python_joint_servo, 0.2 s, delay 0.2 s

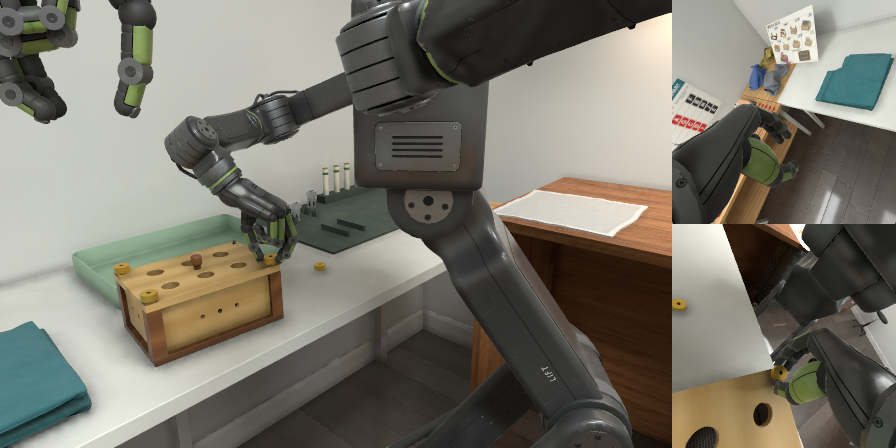R joints 69 5 -88 93 106 -98 -100, 269 33 885, 0 0 -100, -98 -17 0, 19, tips 15 31 125, 24 65 126, 6 65 125, -10 41 66, -21 39 60. L joints 73 138 -44 128 110 -72 20, 207 482 1176, 1 0 -100, -94 -33 -1, 34, tips 15 -22 124, 23 -71 125, 7 -71 125, -10 -41 66, -21 -39 60. Torso joints 435. Base. Camera -26 768 1192, 22 -92 -31, -97 -22 -3
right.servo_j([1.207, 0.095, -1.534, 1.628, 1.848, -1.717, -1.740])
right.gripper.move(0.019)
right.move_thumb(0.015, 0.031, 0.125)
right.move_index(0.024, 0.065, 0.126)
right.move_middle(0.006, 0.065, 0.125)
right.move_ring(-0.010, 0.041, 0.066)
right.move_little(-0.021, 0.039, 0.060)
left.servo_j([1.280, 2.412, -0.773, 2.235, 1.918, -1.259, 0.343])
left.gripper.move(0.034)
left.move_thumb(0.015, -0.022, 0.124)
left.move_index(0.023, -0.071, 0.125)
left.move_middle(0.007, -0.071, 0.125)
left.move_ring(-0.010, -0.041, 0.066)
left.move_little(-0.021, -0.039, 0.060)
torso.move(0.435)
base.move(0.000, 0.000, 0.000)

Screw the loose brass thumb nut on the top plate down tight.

right.servo_j([1.153, 0.279, -1.472, 1.784, 1.793, -1.433, -1.283])
right.gripper.move(0.002)
right.move_thumb(0.017, 0.045, 0.120)
right.move_index(0.022, 0.055, 0.124)
right.move_middle(0.006, 0.056, 0.122)
right.move_ring(-0.010, 0.041, 0.061)
right.move_little(-0.020, 0.040, 0.054)
left.servo_j([1.280, 2.412, -0.775, 2.235, 1.917, -1.258, 0.342])
left.move_ring(-0.010, -0.041, 0.065)
